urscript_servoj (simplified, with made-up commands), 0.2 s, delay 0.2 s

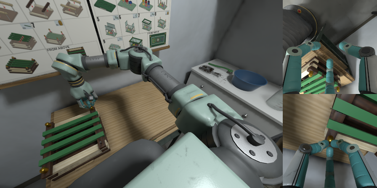R joints 92 11 -92 81 -122 108 140, 536 -8 277, 0 0 -100, 27 96 0, 7, tips 0 -11 147, 9 5 147, -11 6 147. L joints 118 88 -111 134 133 -115 -23, 301 403 297, 0 -1 -100, 29 96 0, 49, tips 0 33 147, 28 -17 146, -28 -16 147. Torso joints 429. Base. Head -34 46. Camera 92 -43 716, 57 -40 -72, -57 -82 0
right: servoj([1.6113, 0.2002, -1.5990, 1.4067, -2.1334, 1.8822, 2.4478])
right: rq_move(243)
right: set_thumb([0.000, -0.011, 0.147])
right: set_index([0.009, 0.005, 0.147])
right: set_middle([-0.011, 0.006, 0.147])
left: servoj([2.0546, 1.5330, -1.9442, 2.3387, 2.3215, -2.0001, -0.4020])
left: rq_move(167)
left: set_thumb([0.000, 0.033, 0.147])
left: set_index([0.028, -0.017, 0.146])
left: set_middle([-0.028, -0.016, 0.147])
set_torso([0.429])
set_base([0.000, 0.000, 0.0000])
set_head([-0.6014, 0.7980])

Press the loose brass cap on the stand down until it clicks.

right: servoj([1.5877, 0.1996, -1.6041, 1.4057, -2.1453, 1.8637, 2.4569])
right: rq_move(255)
right: set_thumb([0.000, -0.004, 0.147])
right: set_index([0.004, 0.002, 0.147])
right: set_middle([-0.005, 0.003, 0.147])
left: servoj([2.0543, 1.5320, -1.9444, 2.3381, 2.3212, -1.9997, -0.4021])
left: set_index([0.028, -0.017, 0.147])
left: set_middle([-0.028, -0.017, 0.147])
set_base([0.000, 0.000, -0.0002])
set_head([-0.6001, 0.7971])
